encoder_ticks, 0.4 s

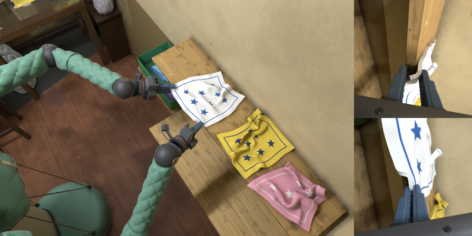R joints 29 24 -13 114 24 -61 -79, 895 -240 1123, 92 25 -31, 30 8 95, 3. L joints 62 32 -67 109 12 -57 -31, 895 -24 1121, 88 -35 -32, 29 -12 95, 22. Torso joints 745. Base. Camera 595 -554 2079, 23 37 -90, 84 -55 -2
2378,2322,1900,3339,2319,1348,1150,3,2757,2406,1286,3285,2188,1397,1695,22,745,0,0,2048

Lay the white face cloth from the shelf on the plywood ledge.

2379,2322,1899,3339,2319,1348,1150,1,2757,2407,1286,3288,2190,1394,1694,12,745,0,0,2048
